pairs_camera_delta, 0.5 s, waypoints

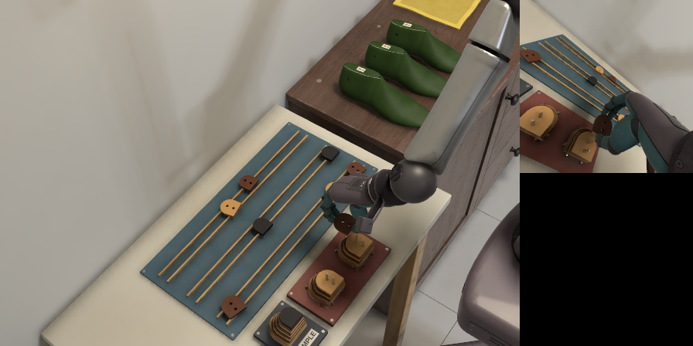R 166 94 1346, 5 61 79, -78 -47 40, 35, tips 15 22 124, 24 72 125, 6 72 125, -10 43 56, -22 42 51. Base. Camera 1211, -6 -62 -78

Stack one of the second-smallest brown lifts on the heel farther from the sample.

position x=+24 y=+19 z=-15 rotation rx=-0.5 ry=-0.1 rz=+0.1 grip=-15 thumb thumb_x=+1 thumb_y=+17 thumb_z=-4 index index_x=-1 index_y=-8 index_z=-1 middle middle_x=+0 middle_y=-8 middle_z=-2 ring ring_x=+0 ring_y=-1 ring_z=+0 little little_x=+1 little_y=+0 little_z=+0
